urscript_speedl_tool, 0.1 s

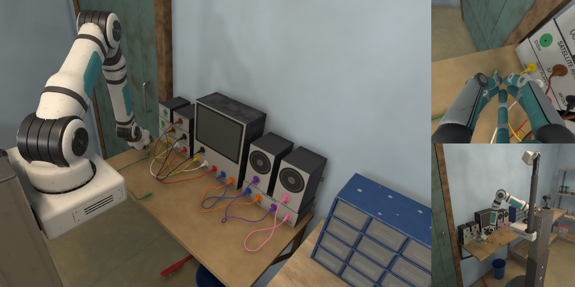R -288 759 1126, 8 70 71, 92 22 -32, 15, tips 0 -16 147, 14 -5 147, 9 13 147, -10 12 147, -15 -5 146. Base. Camera 853, 4 55 83, 100 -7 0

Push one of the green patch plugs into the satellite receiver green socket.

speedl(in_tool([-0.074, 0.075, 0.007, 0.52, -0.14, -0.55]), a=5)
rq_move(231)
set_thumb([0.000, 0.000, 0.000])
set_index([0.000, 0.000, 0.000])
set_middle([0.000, 0.000, 0.000])
set_ring([0.000, 0.000, 0.000])
set_little([0.000, 0.000, 0.000])
set_base([0.000, 0.000, 0.00])
